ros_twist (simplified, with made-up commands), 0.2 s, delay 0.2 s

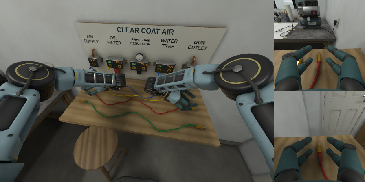R 476 -247 55, -12 -93 -35, -99 13 0, 37, tips 19 -26 131, 19 26 131, -19 26 131, -19 -27 131. L 553 326 55, 12 93 -36, 99 -13 0, 37, tips 19 27 131, 19 -27 131, -19 -26 131, -19 26 131. Base. Head 4 45. Camera 136 6 460, 70 5 -71, 7 -100 0

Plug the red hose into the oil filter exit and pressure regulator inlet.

right_twist: {linear: {x: 0.001, y: 0.002, z: -0.044}, angular: {x: 0.00, y: 0.00, z: 0.00}}
right_gripper: {position: 0.020}
right_thumb: {thumb_x: 0.000, thumb_y: 0.017, thumb_z: 0.000}
right_index: {index_x: 0.000, index_y: -0.022, index_z: 0.000}
right_middle: {middle_x: 0.000, middle_y: -0.019, middle_z: 0.000}
right_ring: {ring_x: 0.000, ring_y: 0.019, ring_z: 0.000}
left_twist: {linear: {x: 0.000, y: -0.001, z: -0.041}, angular: {x: 0.00, y: 0.00, z: 0.00}}
left_gripper: {position: 0.021}
left_thumb: {thumb_x: 0.001, thumb_y: -0.021, thumb_z: 0.000}
left_index: {index_x: 0.000, index_y: 0.019, index_z: 0.000}
left_middle: {middle_x: 0.000, middle_y: 0.018, middle_z: 0.000}
left_ring: {ring_x: 0.000, ring_y: -0.013, ring_z: 0.000}
cmd_vel: {linear: {x: 0.000, y: 0.000}, angular: {z: 0.00}}
head: {pan: 0.00, tilt: 0.00}
